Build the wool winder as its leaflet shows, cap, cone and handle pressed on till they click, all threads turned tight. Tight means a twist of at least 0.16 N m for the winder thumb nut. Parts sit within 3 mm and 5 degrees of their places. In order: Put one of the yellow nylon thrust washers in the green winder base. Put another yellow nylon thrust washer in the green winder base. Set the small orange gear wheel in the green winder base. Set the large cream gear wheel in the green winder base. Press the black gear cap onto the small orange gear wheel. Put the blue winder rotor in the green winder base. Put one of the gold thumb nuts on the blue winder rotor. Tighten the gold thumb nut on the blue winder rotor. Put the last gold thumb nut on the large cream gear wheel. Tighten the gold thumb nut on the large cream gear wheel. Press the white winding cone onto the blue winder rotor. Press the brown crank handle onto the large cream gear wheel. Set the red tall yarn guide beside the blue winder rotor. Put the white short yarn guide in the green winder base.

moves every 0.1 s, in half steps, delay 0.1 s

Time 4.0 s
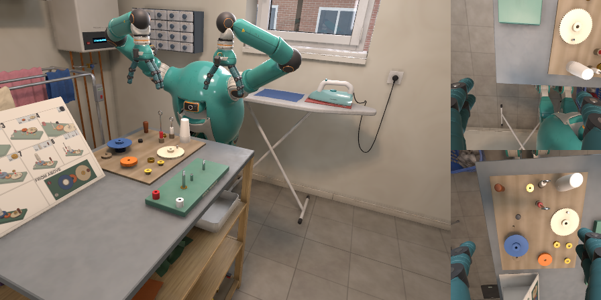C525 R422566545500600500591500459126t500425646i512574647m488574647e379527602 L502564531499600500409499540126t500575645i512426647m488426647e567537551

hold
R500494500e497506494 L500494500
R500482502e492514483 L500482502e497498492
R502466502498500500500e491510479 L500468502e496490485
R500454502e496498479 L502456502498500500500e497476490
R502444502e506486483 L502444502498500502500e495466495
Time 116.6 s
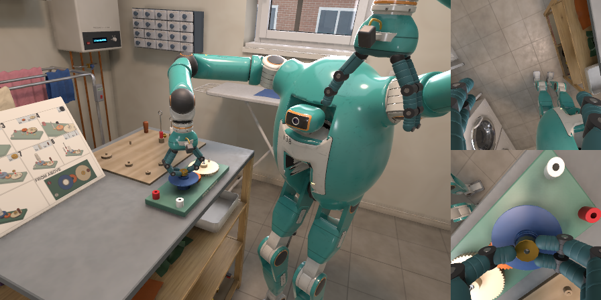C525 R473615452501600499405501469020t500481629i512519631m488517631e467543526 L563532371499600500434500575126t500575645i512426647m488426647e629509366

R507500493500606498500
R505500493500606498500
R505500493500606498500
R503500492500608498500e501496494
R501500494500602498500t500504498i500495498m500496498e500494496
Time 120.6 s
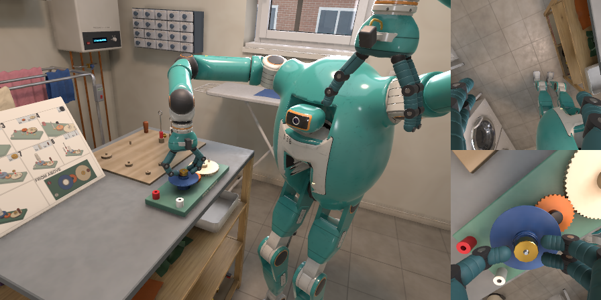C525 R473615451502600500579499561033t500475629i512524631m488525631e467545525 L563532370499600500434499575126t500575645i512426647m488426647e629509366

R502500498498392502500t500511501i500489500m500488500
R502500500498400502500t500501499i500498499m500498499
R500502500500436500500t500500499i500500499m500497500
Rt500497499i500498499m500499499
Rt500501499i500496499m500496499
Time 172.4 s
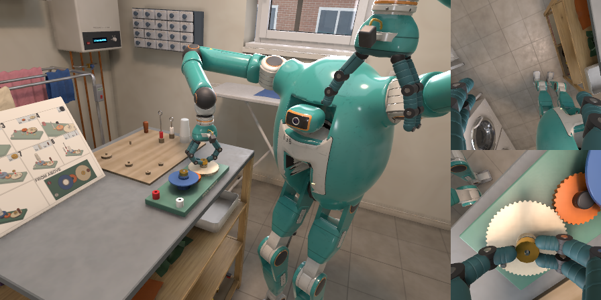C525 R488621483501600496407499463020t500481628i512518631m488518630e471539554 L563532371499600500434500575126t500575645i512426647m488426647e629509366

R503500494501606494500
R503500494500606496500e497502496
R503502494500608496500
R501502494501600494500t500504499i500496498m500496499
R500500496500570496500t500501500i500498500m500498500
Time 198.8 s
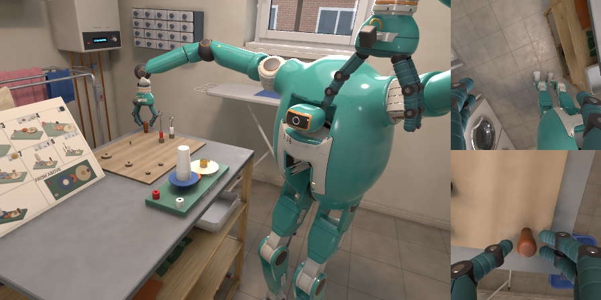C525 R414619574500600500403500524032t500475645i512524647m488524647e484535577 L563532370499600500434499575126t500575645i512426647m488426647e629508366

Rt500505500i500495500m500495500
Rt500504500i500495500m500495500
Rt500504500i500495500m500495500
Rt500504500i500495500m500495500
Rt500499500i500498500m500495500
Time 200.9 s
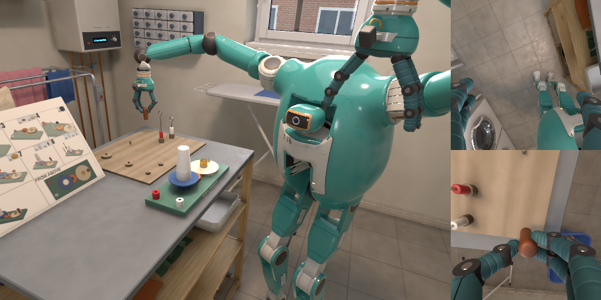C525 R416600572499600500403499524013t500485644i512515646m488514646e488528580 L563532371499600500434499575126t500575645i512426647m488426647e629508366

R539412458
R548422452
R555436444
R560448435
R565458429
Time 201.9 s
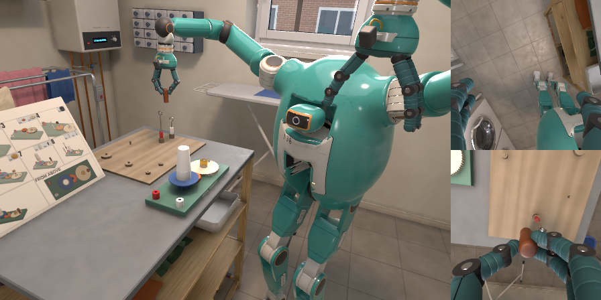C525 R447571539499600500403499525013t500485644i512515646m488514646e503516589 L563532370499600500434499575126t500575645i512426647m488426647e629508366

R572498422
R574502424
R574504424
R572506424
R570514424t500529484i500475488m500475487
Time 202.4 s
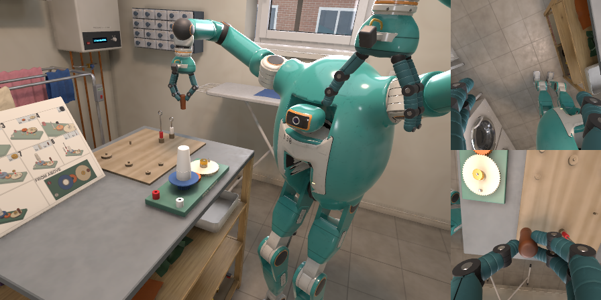C525 R467571518499600500403499524013t500485644i512515646m488514646e499518586 L563532370499600500434500575126t500575645i512426647m488426647e629508366

R570522426
R569534428
R563546433
R556564440
R546576451e458526448
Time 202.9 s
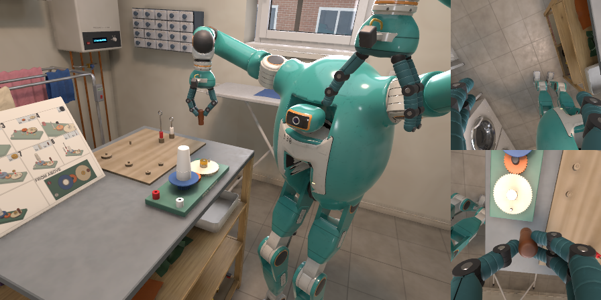C525 R485580498499600500403499524013t500485644i512514646m488514646e486523574 L563532370499600500434500575126t500575645i512426647m488426647e629508366

R530582465
R517576480
R509558493
R504538499
R500518500
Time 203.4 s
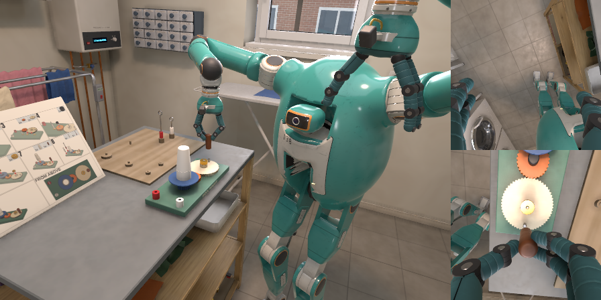C525 R491599492500600500403500524013t500485644i512514646m488514646e477530564 L563532370499600500434499575126t500575645i512426647m488426647e629509366

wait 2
L500500500
R500500500
R500504500
R500510500
R502512498502500502500
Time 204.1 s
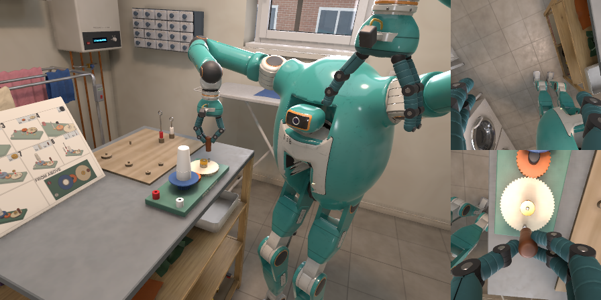C525 R491601492500600500403500524013t500485644i512514646m488514646e477532564 L563532370499600500434499575126t500575645i512426647m488426647e629509366

R502510498
R502510500
R502512500
R502512500502500502500
R502512500
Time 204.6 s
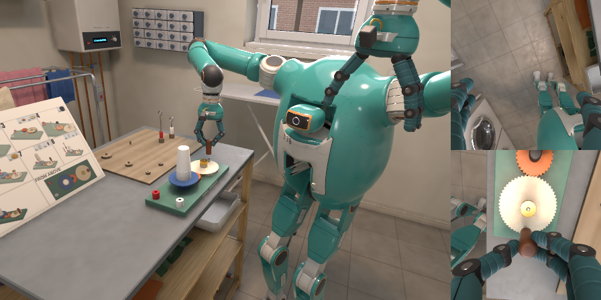C525 R492604491499600500403499524013t500485644i512514646m488514646e476533563 L563532370499600500434499575126t500575645i512426647m488426647e629509366

R502510500
R502510500
R500512500502500502500
R500512500
R502512498
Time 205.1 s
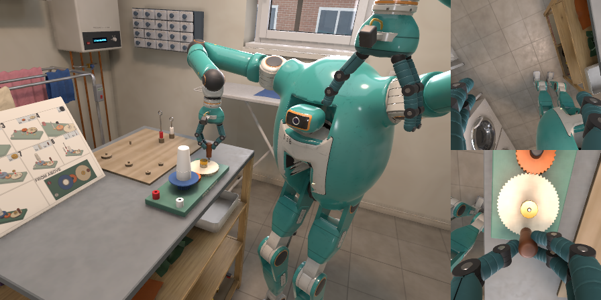C525 R492607492497600502403497524013t500485644i512514646m488514646e475535561 L563532371499600500434499575126t500575645i512426647m488426647e629509366

R500512498
R500510500
R500510500
R500512500
R500512500
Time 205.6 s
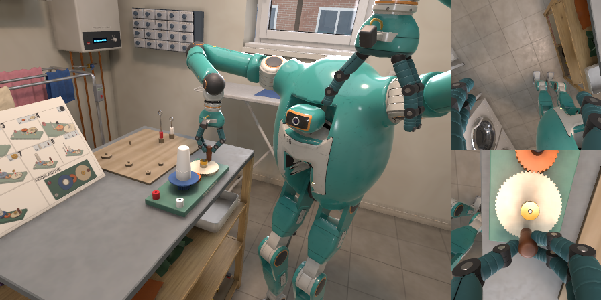C525 R492610491497600502403497524013t500485644i512514646m488514646e474537560 L563532371499600500434499575126t500575645i512426647m488426647e629509366

R500512500
R500512500
R498512500
R498516500
R498516500
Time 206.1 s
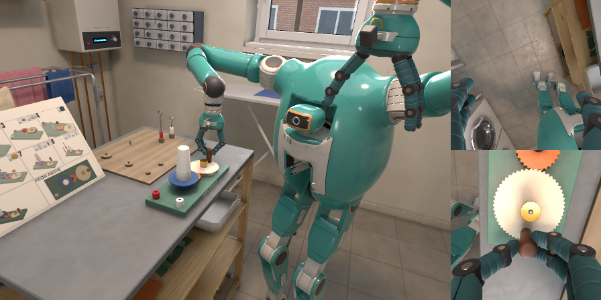C525 R492613492497600502403496524012t500485644i512514646m488514646e474538560 L563532371499600500434499575126t500575645i512426647m488426647e629509366

R498514498
hold
hold
R498502498
R498490498
R498490498
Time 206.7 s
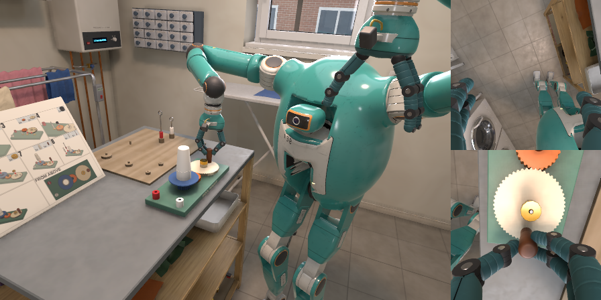C525 R492613492497600502403496524012t500485644i512514646m488514646e474538560 L563532370499600500434499575126t500575645i512426647m488426647e629509366

hold
Rt500530483m500476489
hold
Rt500523488i500481492m500481492
R500498500t500508497i500493498m500493498
R500500500t500499500i500501500m500501500
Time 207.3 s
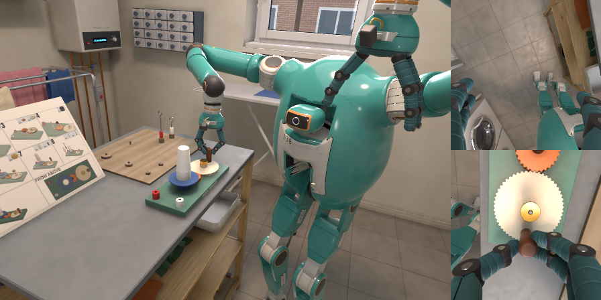C525 R492612491497600502403497524013t500485644i512515646m488515646e474538560 L563532370499600500434499575126t500575645i512426647m488426647e629509366

Rt500498500i500502500m500502500
Rt500497499i500503499m500503499
Rt500497500i500503500m500504500
Rt500492501i500508500m500508500
Rt500494501
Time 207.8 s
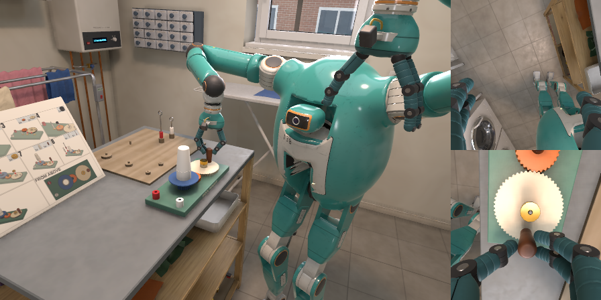C525 R492612491497600502403496524022t500480644i512519646m488519646e474538560 L563532370499600500434499575126t500575645i512426647m488426647e629509366

Rt500495501i500505500
hold
R500494500
R500486502
R500476502
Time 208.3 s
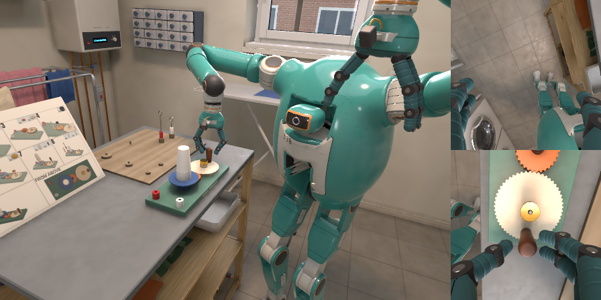C525 R492611491497600502403497524034t500474646i512525646m488525646e474538560 L563532370499600500434499575126t500575645i512426647m488426647e629509366

R500466500t500502500i500497500m500497500
R500450500t500506498i500496499m500497499
R500436500t500502500i500498500m500498500
R498416504t500506498i500496499m500496499
R495400507502500498500t500499501i500500501m500499501
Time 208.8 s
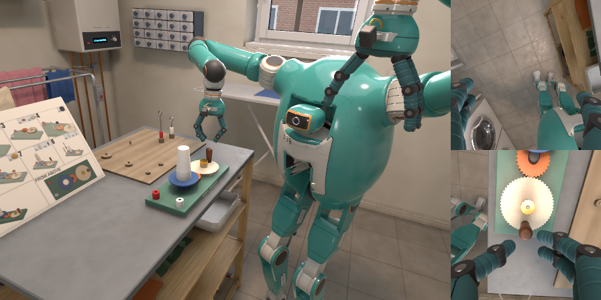C525 R492598492497600502403496524028t500478645i512522646m488523646e476532562 L563532370499600500434499575126t500575645i512426647m488426647e629509366

R492392515
R487394521504500499500t500497501
R478400530506500499500
R469406539506500497500
R459422555509500495500
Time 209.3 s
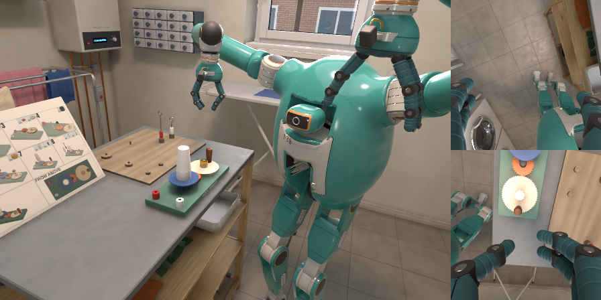C525 R488569497498600505403497524028t500477645i512522647m488522647e481522567 L563532370499600500434499575126t500575645i512426647m488426647e629509366

R449442570511500495500
R440468579513500496500
R435488585515500496500
R431498586512500497500
R427502582510500497500
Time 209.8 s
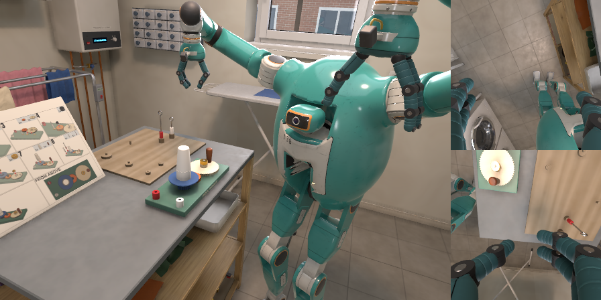C525 R473558518503599514403499524028t500477645i512522647m488522647e490519578 L563532370499600500434499575126t500575645i512426647m488426647e629509366

R424502577510500497500
R419502573510500497500
R413508568508500499500
R412518560506500501500
R426548545506500501500
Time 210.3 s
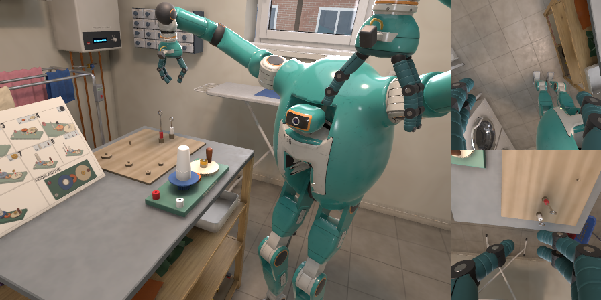C525 R451559539506597522403501524028t500477645i512522647m488522647e494519582 L563532370499600500434499575126t500575645i512426647m488426647e629509366

R442580531
R459600521
R472606513
R483610508
R490610503
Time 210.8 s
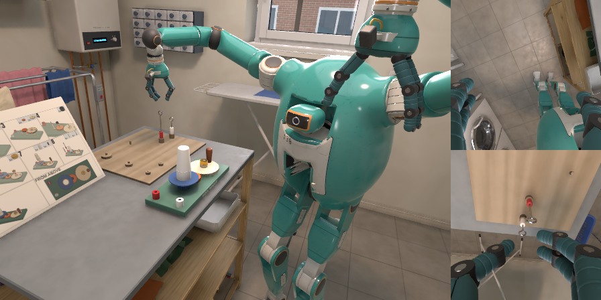C525 R439582546507597524403501524028t500477645i512522647m488522647e492522581 L563532370499600500434499575126t500575645i512426647m488426647e629509366

R494604501
R496590501
R498566500
R500540498
R502520500e497498496
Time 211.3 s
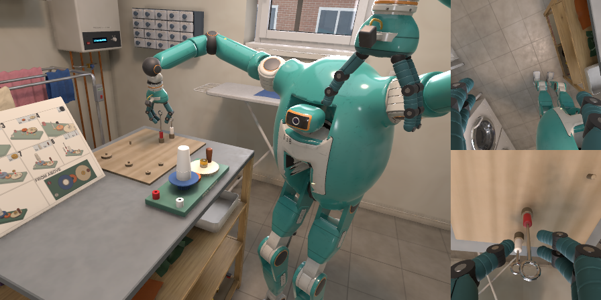C525 R438606547506597524403500524028t500477645i512522647m488522647e488527580 L563532371499600500434499575126t500575645i512426647m488426647e629509366

hold
R498498500500500500500
hold
R500500500
R500502500t500501500i500499500
R500510500
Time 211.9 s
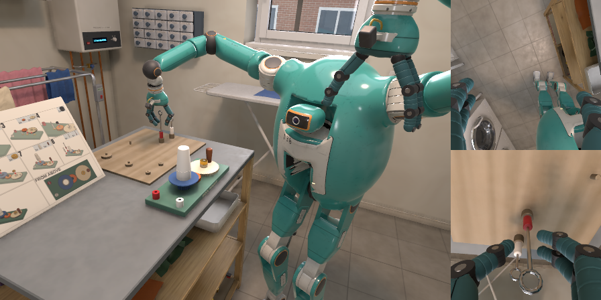C525 R438607547506597524403500524028t500477645i512522647m488522647e488527579 L563532370499600500434499575126t500575645i512426647m488426647e629509366

R498522500m500499500
R498538498t500501500
R498550498
R498542498
R500526500
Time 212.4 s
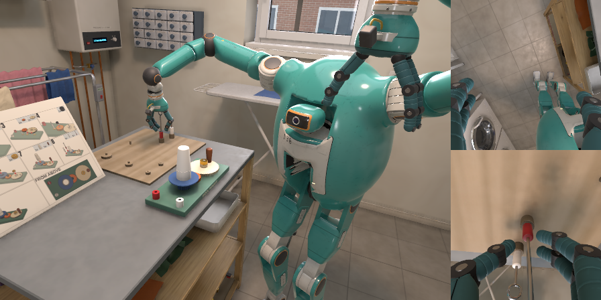C525 R438615547507597524403500524026t500478645i512521647m488521647e486530578 L563532370499600500434499575126t500575645i512426647m488426647e629509366

R500512500
hold
R500500500
Rt500504500i500495500m500495500
Rt500505500i500494500
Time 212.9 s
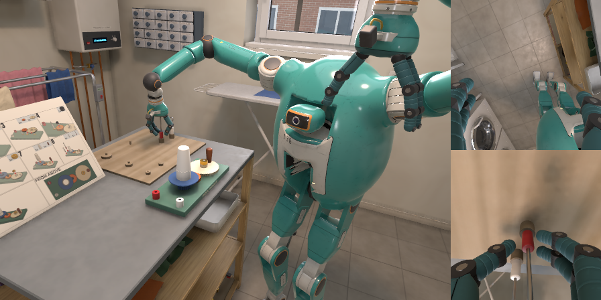C525 R438618547506597524403500524026t500478645i512521647m488521647e485531577 L563532370499600500434499575126t500575645i512426647m488426647e629509366

Ri500494500m500494500
Rt500505500i500494500m500494500
Rt500505500i500494500m500494500
Rt500505500i500494500m500494500
Rt500505500i500494499m500494499
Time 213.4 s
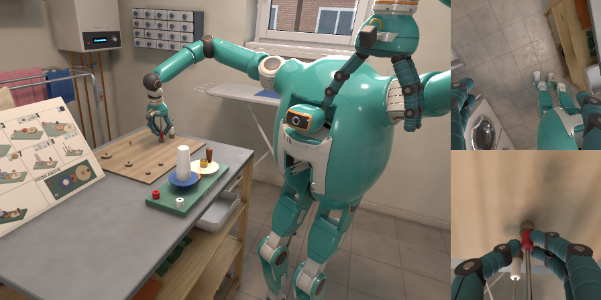C525 R438618547506597524403500524010t500486645i512512647m488512647e485531577 L563532370499600500434499575126t500575645i512426647m488426647e629509366

Rt500501499i500498499m500498499
Rt500505498i500496498m500496498
Rt500508496i500494497m500494497
Rm500495498
Rt500508497m500494498
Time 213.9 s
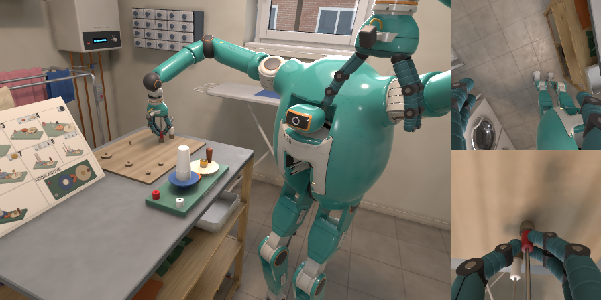C525 R438618547506597524403500524006t500487645i512510647m488510646e485531577 L563532370499600500434499575126t500575645i512426647m488426647e629509366

hold
hold
R500492500i500494498
R500482500
R500470500
R500458498
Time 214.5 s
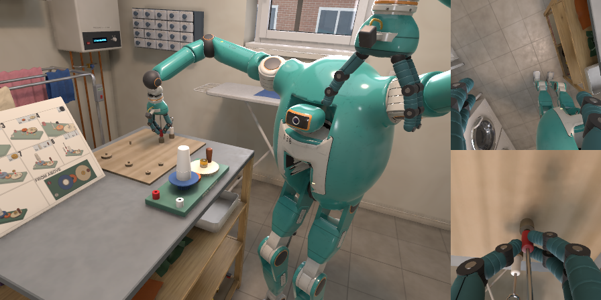C525 R438616547506597524403500524006t500487645i512510647m488510647e486530578 L563532370499600500434499575126t500575645i512426647m488426647e629509366

R503446492
R505440478
R508446449
R514456419
R518476405
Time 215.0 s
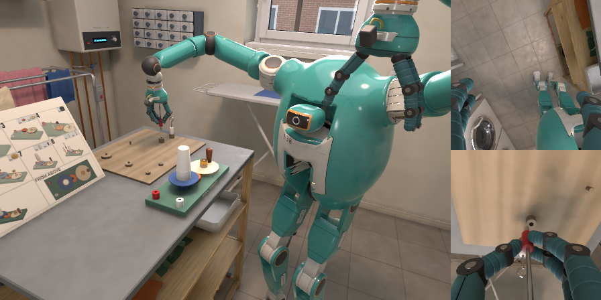C525 R439602539506597524403500524006t500487645i512510647m488510647e486528578 L563532371499600500434499575126t500575645i512426647m488426647e629508366

R517490397
R517498395e459518439
R519500398
R519498398
R519500398
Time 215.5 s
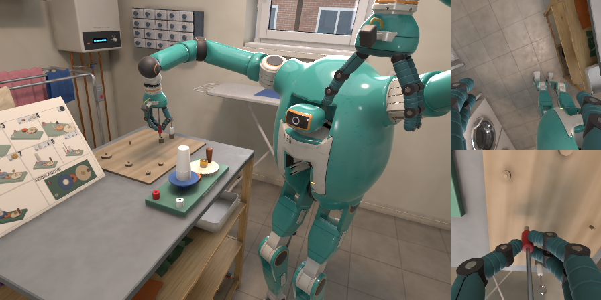C525 R443599511506597524403500524006t500487645i512510647m488510647e476532563 L563532371499600500434499576126t500575645i512426647m488426647e629508366

R517500395
R517500395
R519500398
R519500398
R519500396e492508404
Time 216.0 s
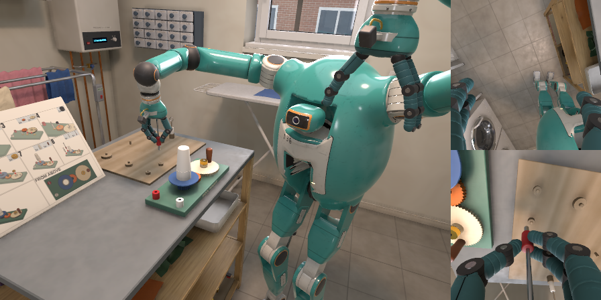C525 R448599483506597524403500524006t500487645i512510647m488510647e469538541 L563532370499600500434500575126t500575645i512426647m488426647e629508366

R519500396e498504403
R519500398
R519502398
R517502397
R516506399
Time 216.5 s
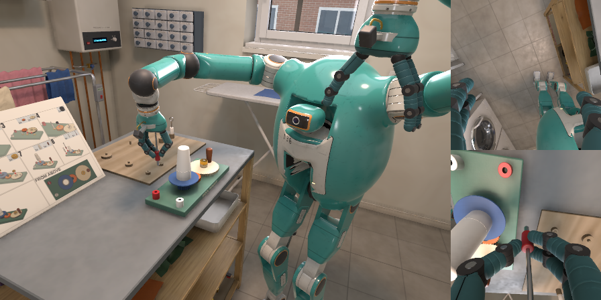C525 R453600454506597524403500524006t500487645i512510647m488510647e469541514 L563532371499600500434500575126t500575645i512426647m488426647e629508366

R517518411
R513530427
R507534457
R502528482
R500516498
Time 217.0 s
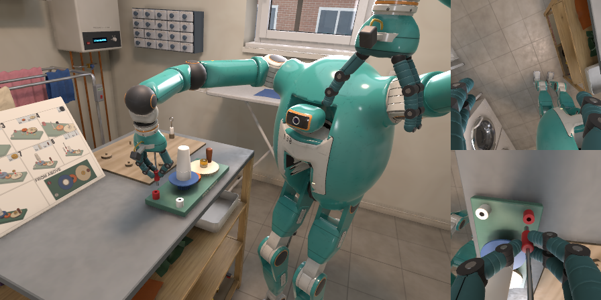C525 R456606435506597524403500524006t500487645i512510647m488510647e476545492 L563532370499600500434499575126t500575645i512426647m488426647e629508366

hold
hold
hold
hold
R498504500
R496508500498498502500
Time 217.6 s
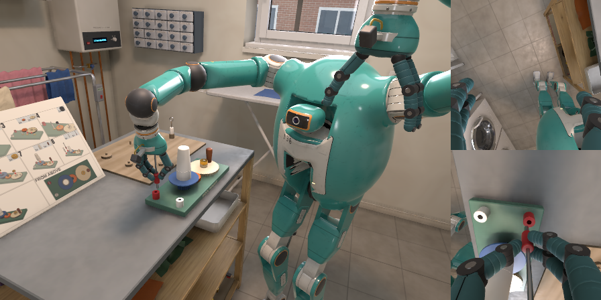C525 R456607435506597524403500524006t500487645i512510647m488510647e476546492 L563532370499600500434499575126t500575645i512426647m488426647e629508366

R496512500496498503500
R496510500
R498510500
R498512500
R500512500
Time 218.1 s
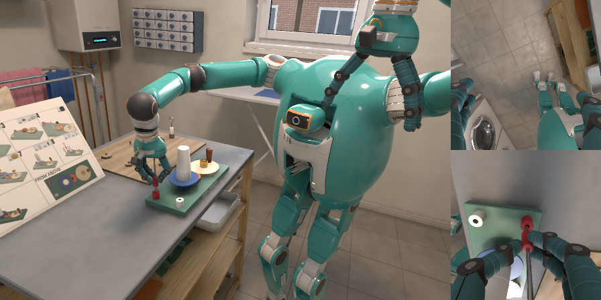C525 R455610435504597522403499523006t500487645i512510647m488510647e475548493 L563532371499600500434499575126t500575645i512426647m488426647e629508366

R500512500
R500512500
R500512500
R500510500
R500510500
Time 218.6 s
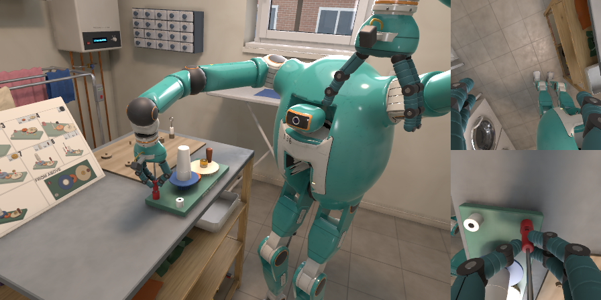C525 R455613435504597522403499523006t500488645i512510647m488510647e476549493 L563532370499600500434499575126t500575645i512426647m488426647e629508366

R500510500
R500508500
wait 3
Rt500504499i500496499m500496499
R500502500t500501500i500499500m500499500
Rt500499500i500501500m500501500
Rt500498500i500503500m500503500
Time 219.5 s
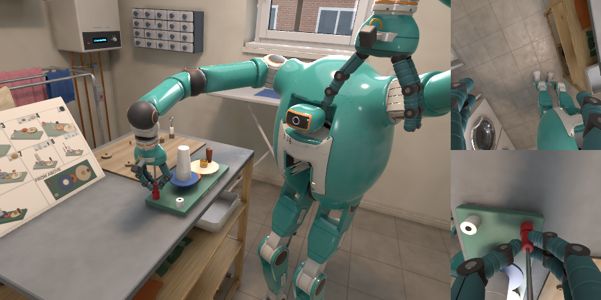C525 R455615435504597522403499523008t500486646i512511647m488511647e476551492 L563532370499600500434499575126t500575645i512426647m488426647e629508366

Rt500496500i500504500m500504500
Rt500494500i500508500m500508500
Rt500494500i500509500m500508500
Ri500506500
hold
R500498500t500499500
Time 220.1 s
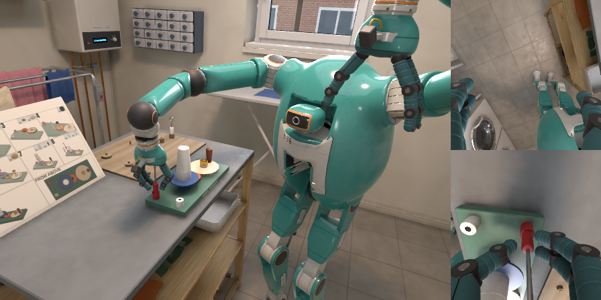C525 R455615435504597522403499523024t500480646i512520647m488520647e476551492 L563532370499600500434499575126t500575645i512426647m488426647e629508366

R500488500t500499500
R500472500
R500450500
R500430500
R500422500
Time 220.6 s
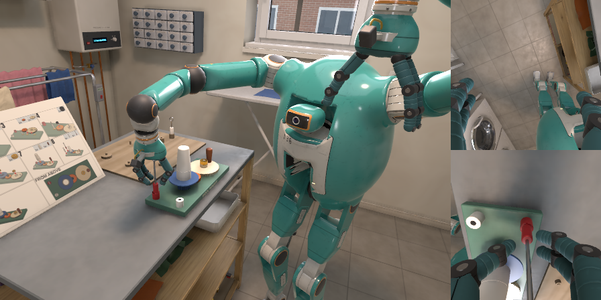C525 R455609435504597522403499523026t500478646i512521647m488521647e475548493 L563532370499600500434499575126t500575645i512426647m488426647e629508366

R500422500
R500424500
R501426506t500498500i500501500m500501500e501452504
R497442538498500500500e486448545
R493464572496500501500t500499500e471456587
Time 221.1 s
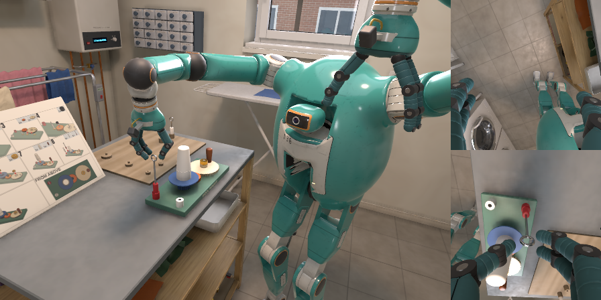C525 R455588436504597522403499523026t500478646i512521647m488521647e476537493 L563532370499600500434499575126t500575645i512426647m488426647e629509366

R492484596496500501500e468474611
R493498606496500500500e473490618
R493500608494500499500
R493500606494500499500
R493502606496500500500
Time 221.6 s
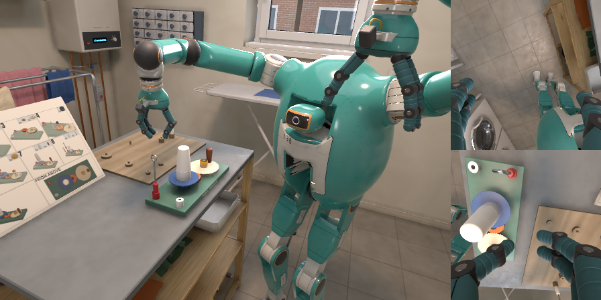C525 R453584460503598517403498523028t500477646i512522647m488522647e469530523 L563532371499600500434499575126t500575645i512426647m488426647e629508366

R491500606496500500500
R491500606494500499500
R493500606496502500500
R493500606496502501500
R491500606496500501500
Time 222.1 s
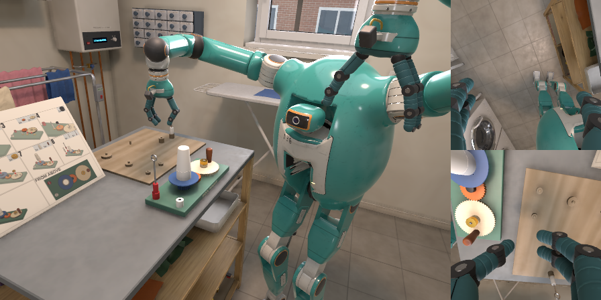C525 R452584489502599512403499524028t500477646i512522647m488522647e473528553 L563532371499600500434499575126t500575645i512426647m488426647e629508366

R493500606494500499500
R493500606494500499500
R491500608496500501500
R491502606496500501500
R493504606496500501500
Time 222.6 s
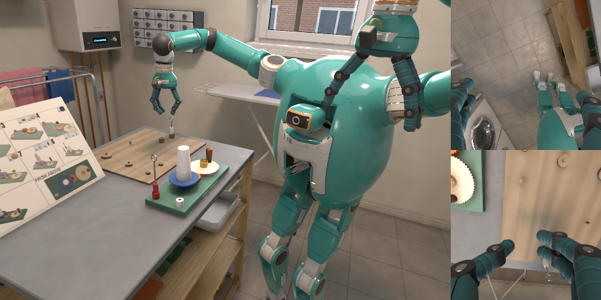C525 R450584519501600507403499524028t500477646i512522647m488522647e488523578 L563532371499600500434499575126t500575645i512426647m488426647e629508366

R493508606496500501500
R493518604494500499500
R492528600494500499500
R493546594496500501500e543492525
R494562580
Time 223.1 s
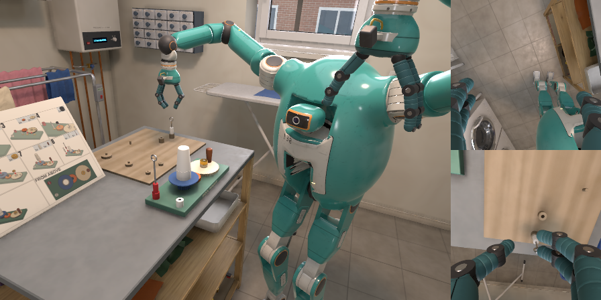C525 R448588547501600502403500524028t500477646i512522647m488522647e506516591 L563532371499600500434499575126t500575645i512426647m488426647e629508366

R495572556498500502500
R496574536
R498560516
R500536504500500500500
R500516500
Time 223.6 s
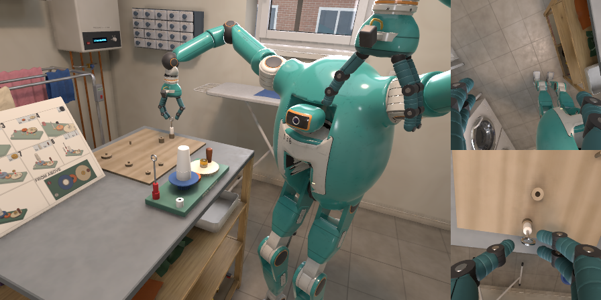C525 R447606561500600500403500524028t500477646i512522647m488522647e508517592 L563532371499600500434499575126t500575645i512426647m488426647e629509366

hold
hold
hold
R500512500t500501500
R500524498i500499500m500499500
R500538498t500501500
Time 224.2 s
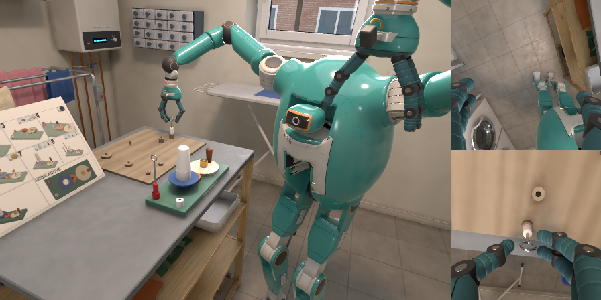C525 R447609561500600500403500524028t500477646i512522647m488522647e507517592 L563532370499600500434499575126t500575645i512426647m488426647e629509366

R500546498
R500542500
R498526500
R500512500
hold
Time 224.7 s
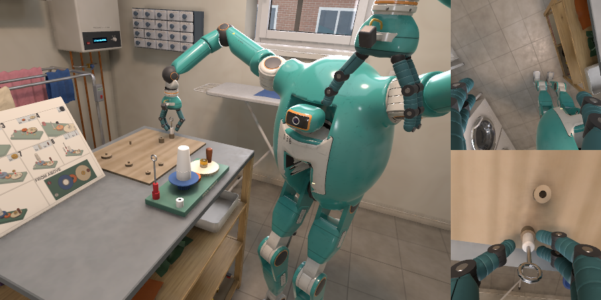C525 R447618561500600500403500524026t500478646i512521647m488521647e502519590 L563532370499600500434499575126t500575645i512426647m488426647e629509366

hold
R500500500t500505500i500495500m500495500
Ri500494500m500494500
Rt500505500i500494500m500494500
Rt500505500i500494500m500494500
